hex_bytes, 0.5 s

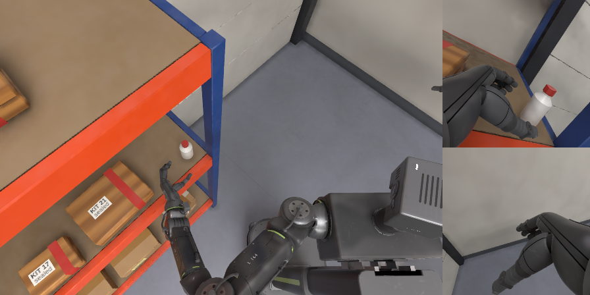R 667 632 470, -17 65 74, 97 0 22, 81, tips 13 -10 103, 18 89 104, 3 90 105, -11 90 102, -24 88 86. L -124 924 310, 42 27 87, 87 14 -46, 70, tips 13 2 105, 17 -81 105, 3 -80 105, -10 -81 102, -23 -81 89. Camera 1996, 2 92 40, 100 -3 0

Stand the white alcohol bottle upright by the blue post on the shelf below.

7FF8017FD8008008000008008008008008008008008008008008008008008008008248467B6800800800210800800800800800800800800800800800800800800800
